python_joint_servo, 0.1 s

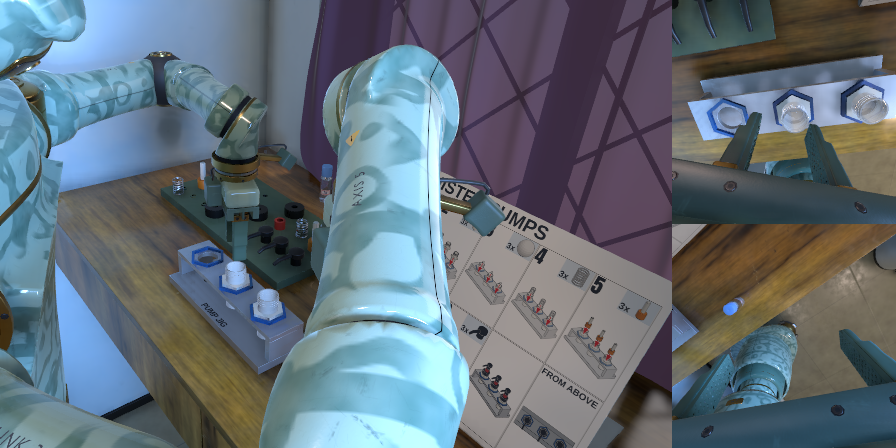R joints 126 53 -82 116 -117 134 -163, 441 -234 283, 0 0 -100, 0 -100 0, 110. L joints 101 50 -82 131 130 -117 120, 411 186 130, -1 0 -100, 1 -100 0, 46. Torso joints 198. Base. Camera 275 -570 614, 32 80 -50, 94 -33 8
right.servo_j([2.195, 0.930, -1.438, 2.024, -2.047, 2.342, -2.847])
right.gripper.move(0.110)
left.servo_j([1.761, 0.881, -1.439, 2.280, 2.276, -2.038, 2.091])
left.gripper.move(0.046)
torso.move(0.198)
base.move(0.000, 0.000, 0.000)

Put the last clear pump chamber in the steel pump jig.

left.servo_j([1.764, 1.048, -1.405, 2.260, 2.321, -2.068, 1.923])
